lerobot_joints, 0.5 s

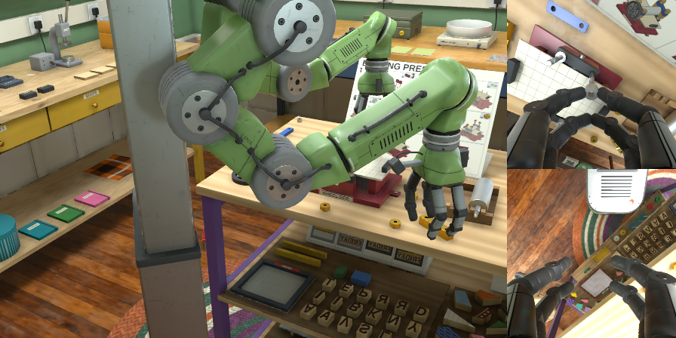R joints -3 -52 81 86 113 156 25, 346 -188 184, 0 0 -100, -3 100 0, 48, tips 18 -32 146, 18 32 147, -18 32 146, -18 -32 147. L joints 23 -12 70 50 126 146 -94, 463 333 159, -3 -9 -100, 97 -24 0, 11, tips 19 13 146, 18 -14 146, -18 -6 143, -18 6 143. Torso joints 819. Base. Camera -131 -965 715, 18 88 -43, 98 -21 -4
{"right_j1.pos": -3.4, "right_j2.pos": -52.3, "right_j3.pos": 81.4, "right_j4.pos": 86.4, "right_j5.pos": 113.0, "right_j6.pos": 155.6, "right_j7.pos": 25.0, "right_grip.pos": 38, "right_thumb_x.pos": 18.3, "right_thumb_y.pos": -31.7, "right_thumb_z.pos": 146.4, "right_index_x.pos": 18.4, "right_index_y.pos": 31.9, "right_index_z.pos": 146.6, "right_middle_x.pos": -18.4, "right_middle_y.pos": 31.8, "right_middle_z.pos": 146.5, "right_ring_x.pos": -18.4, "right_ring_y.pos": -32.0, "right_ring_z.pos": 146.7, "left_j1.pos": 22.8, "left_j2.pos": -11.9, "left_j3.pos": 69.7, "left_j4.pos": 50.3, "left_j5.pos": 126.2, "left_j6.pos": 146.2, "left_j7.pos": -93.6, "left_grip.pos": 9, "left_thumb_x.pos": 18.6, "left_thumb_y.pos": 13.3, "left_thumb_z.pos": 145.7, "left_index_x.pos": 18.4, "left_index_y.pos": -14.0, "left_index_z.pos": 145.6, "left_middle_x.pos": -18.4, "left_middle_y.pos": -5.8, "left_middle_z.pos": 142.9, "left_ring_x.pos": -18.4, "left_ring_y.pos": 5.9, "left_ring_z.pos": 142.9, "t1.pos": 818.7, "forward.pos": 0.0, "left.pos": 0.0, "turn_left.pos": 0.0}

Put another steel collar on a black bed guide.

{"right_j1.pos": -3.3, "right_j2.pos": -52.3, "right_j3.pos": 81.4, "right_j4.pos": 86.4, "right_j5.pos": 113.0, "right_j6.pos": 155.6, "right_j7.pos": 24.9, "right_grip.pos": 38, "right_thumb_x.pos": 18.3, "right_thumb_y.pos": -32.2, "right_thumb_z.pos": 146.3, "right_index_x.pos": 18.4, "right_index_y.pos": 32.0, "right_index_z.pos": 146.5, "right_middle_x.pos": -18.4, "right_middle_y.pos": 31.9, "right_middle_z.pos": 146.4, "right_ring_x.pos": -18.4, "right_ring_y.pos": -31.9, "right_ring_z.pos": 146.6, "left_j1.pos": 22.8, "left_j2.pos": -11.4, "left_j3.pos": 66.8, "left_j4.pos": 51.6, "left_j5.pos": 128.1, "left_j6.pos": 143.8, "left_j7.pos": -91.8, "left_grip.pos": 0, "left_thumb_x.pos": 18.6, "left_thumb_y.pos": 1.6, "left_thumb_z.pos": 140.8, "left_index_x.pos": 18.4, "left_index_y.pos": 2.7, "left_index_z.pos": 138.7, "left_middle_x.pos": -18.4, "left_middle_y.pos": 1.5, "left_middle_z.pos": 139.3, "left_ring_x.pos": -18.4, "left_ring_y.pos": -1.5, "left_ring_z.pos": 139.3, "t1.pos": 818.7, "forward.pos": 0.0, "left.pos": -0.1, "turn_left.pos": 0.0}
